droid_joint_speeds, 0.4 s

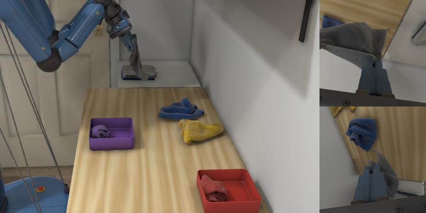R joints -32 22 113 -14 -108 -60, 548 15 1085, 50 4 -87, -86 11 -49, 4. L joints -6 15 125 -3 -110 5, 553 178 1085, 50 0 -87, -1 100 -1, 4. Torso joints 737. Base. Camera 453 -1630 1590, 13 89 -43, 99 -12 3

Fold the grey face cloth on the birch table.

[0.03, -0.01, 0.02, 0.01, -0.01, -0.02, 0.95, 0.03, 0.00, 0.01, 0.02, -0.01, -0.01, 0.99, 0.000, 0.000, 0.000, 0.000]
